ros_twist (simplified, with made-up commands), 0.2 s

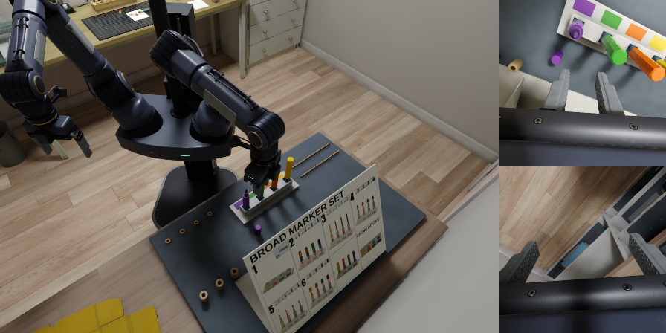R 390 -201 1077, 0 0 -100, 0 100 0, 110. L 426 366 1032, -1 0 -100, -88 47 1, 31. Base. Camera 905 366 1726, -62 -4 -78, -9 100 2

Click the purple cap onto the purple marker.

right_twist: {linear: {x: 0.000, y: 0.000, z: 0.000}, angular: {x: 0.00, y: 0.00, z: 0.00}}
right_gripper: {position: 0.110}
left_twist: {linear: {x: 0.146, y: 0.001, z: -0.144}, angular: {x: 0.00, y: -0.02, z: 1.21}}
left_gripper: {position: 0.031}
cmd_vel: {linear: {x: 0.000, y: 0.000}, angular: {z: 0.00}}
